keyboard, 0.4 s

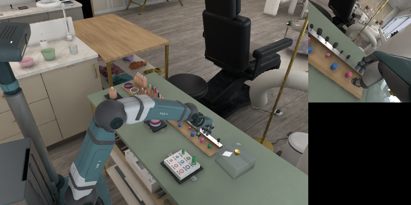R 227 794 819, 3 100 2, 84 -4 55, 26, tips 15 26 125, 24 67 126, 6 67 125. Camera 870, -1 59 81, 100 1 0

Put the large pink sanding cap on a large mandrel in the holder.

> d3 f13 w8
